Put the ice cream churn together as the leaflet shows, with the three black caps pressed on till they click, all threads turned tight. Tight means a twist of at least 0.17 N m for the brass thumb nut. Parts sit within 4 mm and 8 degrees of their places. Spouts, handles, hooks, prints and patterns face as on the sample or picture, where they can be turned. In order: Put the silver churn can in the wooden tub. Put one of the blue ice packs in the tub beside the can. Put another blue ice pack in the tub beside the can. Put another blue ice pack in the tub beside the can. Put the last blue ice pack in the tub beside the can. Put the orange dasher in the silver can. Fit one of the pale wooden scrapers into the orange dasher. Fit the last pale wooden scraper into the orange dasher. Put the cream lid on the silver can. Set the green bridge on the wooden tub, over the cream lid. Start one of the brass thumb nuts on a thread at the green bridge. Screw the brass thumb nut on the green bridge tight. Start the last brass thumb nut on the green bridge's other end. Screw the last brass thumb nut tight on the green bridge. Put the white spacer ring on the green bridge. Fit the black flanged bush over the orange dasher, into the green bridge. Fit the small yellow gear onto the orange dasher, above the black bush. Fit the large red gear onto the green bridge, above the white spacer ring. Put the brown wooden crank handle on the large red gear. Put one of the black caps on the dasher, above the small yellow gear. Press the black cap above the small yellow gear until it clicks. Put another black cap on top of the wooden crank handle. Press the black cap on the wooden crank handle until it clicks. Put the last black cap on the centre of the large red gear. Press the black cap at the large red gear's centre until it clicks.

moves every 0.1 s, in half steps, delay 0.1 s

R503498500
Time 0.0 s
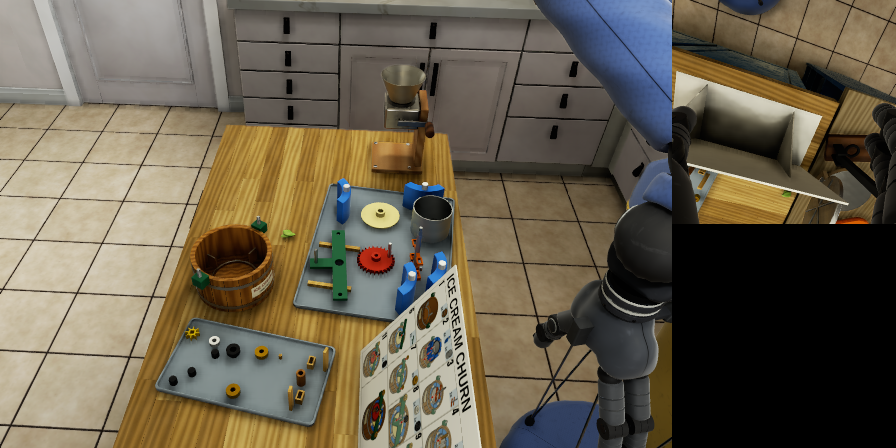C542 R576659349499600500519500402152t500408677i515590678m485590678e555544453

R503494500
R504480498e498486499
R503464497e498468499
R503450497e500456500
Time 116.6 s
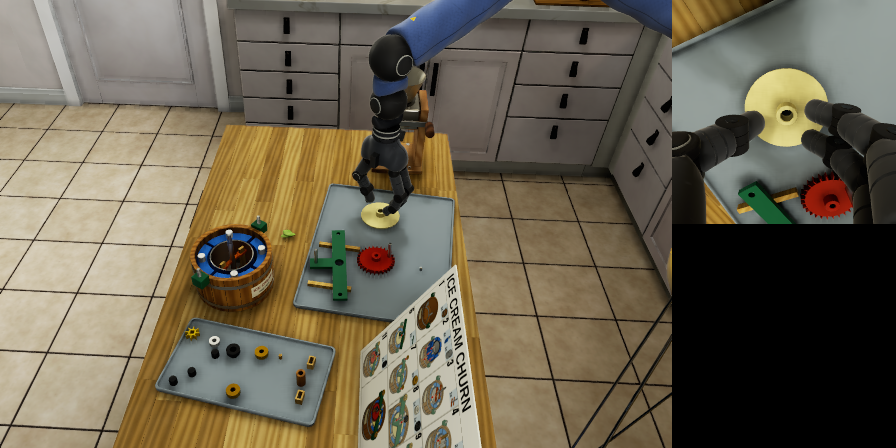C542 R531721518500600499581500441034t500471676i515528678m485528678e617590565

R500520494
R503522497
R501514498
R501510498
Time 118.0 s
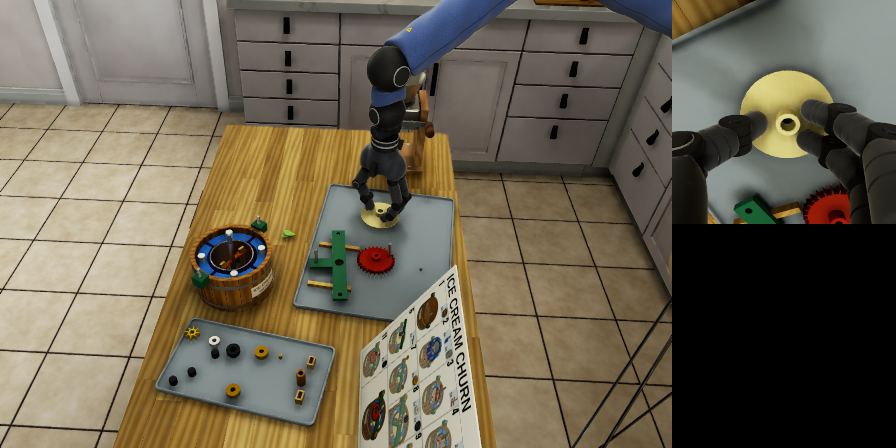C542 R530727518500600500581500441026t500474676i515523678m485523678e614592564

Rt500504500i500496500m500495500
Ri500496500m500496500
Rt500504500i500496500m500499500
Rt500504500i500496500m500501500
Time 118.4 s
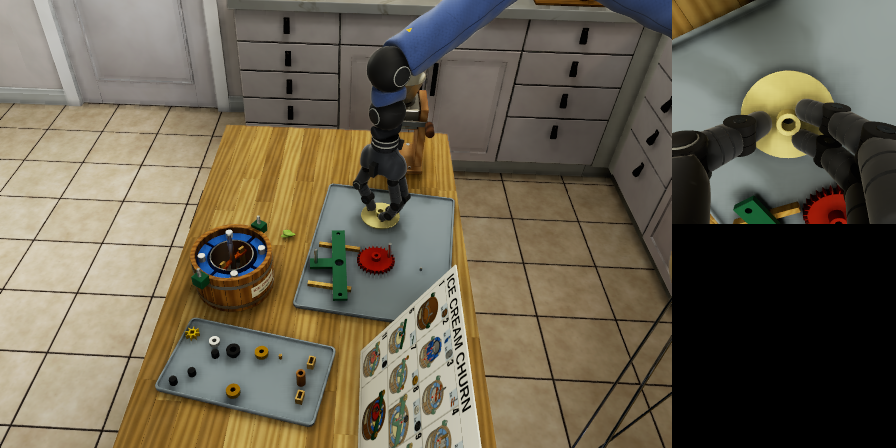C542 R530727518500600500581500441018t500478676i515519678m485518678e614592564

Ri500496500
Rt500504500i500501500
Rt500504500
Rt500501499i500498499m500498499
Rt500505498i500492498m500493498
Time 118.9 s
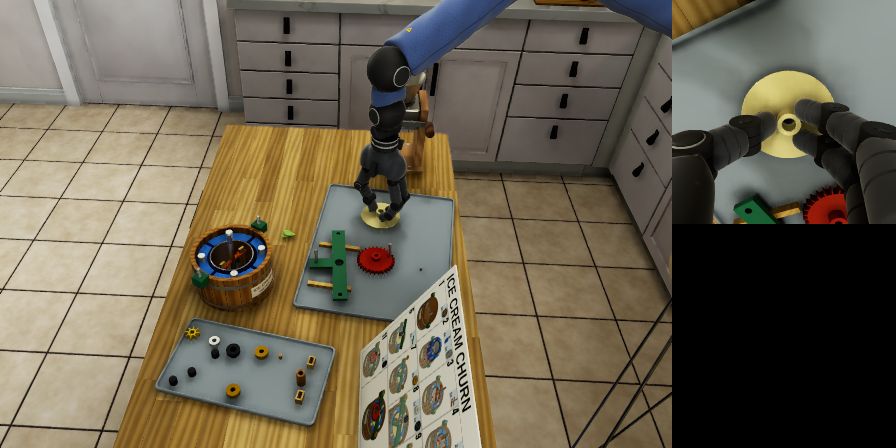C542 R530727518500600500581500441014t500483676i515519678m485520678e614592564

Rt500510495i500487496m500489496
R501494496t500512495i500487496m500489496
R498480490i500489496m500491497
R484464476
R465452455t500512495
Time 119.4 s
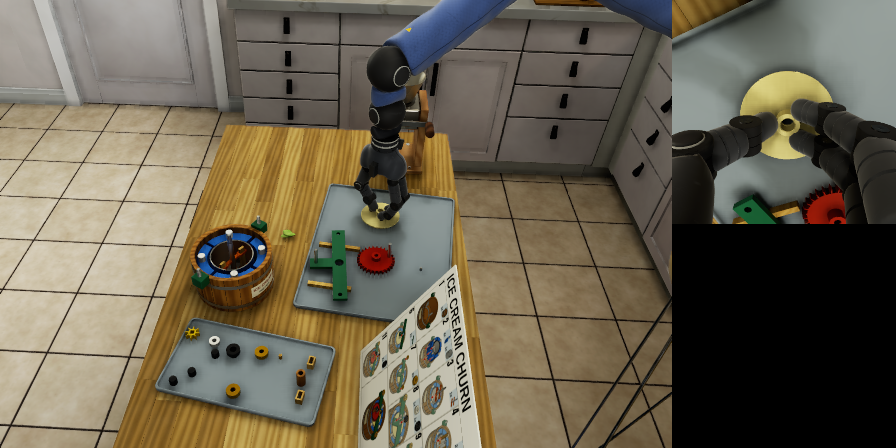C542 R530726517500600500581500441010t500483675i515515677m485516677e614591564

R443448437e433476467
R427448425
R412446424
R409446428
